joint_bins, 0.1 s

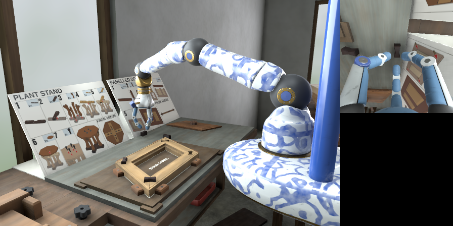R joints -2 64 -18 49 18 70 8, 687 -60 861, 0 0 -100, 93 -35 0, 26, tips 0 -21 146, 18 10 146, -18 11 146. Torso joints 515. Base. Camera -140 848 1209, 59 -78 -23, -80 -60 -1

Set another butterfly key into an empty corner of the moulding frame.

128 130 128 128 128 127 128 47 128 128 128 128 128 128 128 128 128 128 128 128 128
